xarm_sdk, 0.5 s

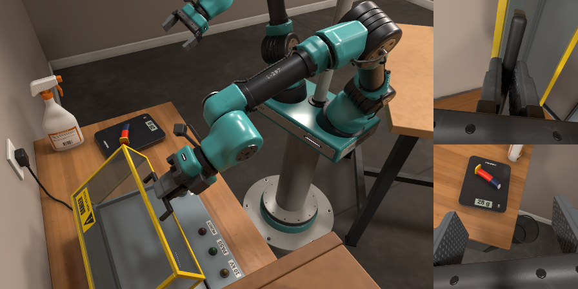R 494 -272 1185, 87 -10 -49, 12 -91 39, 94. L 860 209 1132, 81 -29 -51, -50 11 -86, 12. Camera 1033 599 1659, -45 -56 -69, -77 63 -1
right.set_servo_cartesian([493.9, -272.3, 1184.9, 141.4, -51.2, 39.1])
right.set_gripper_position(850)
left.set_servo_cartesian([859.7, 209.3, 1132.3, -120.5, -2.9, -107.6])
left.set_gripper_position(113)

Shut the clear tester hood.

right.set_servo_cartesian([494.0, -272.4, 1184.8, 141.4, -51.1, 39.1])
left.set_servo_cartesian([804.7, 219.4, 1045.5, -122.5, -3.6, -107.2])
left.set_gripper_position(0)
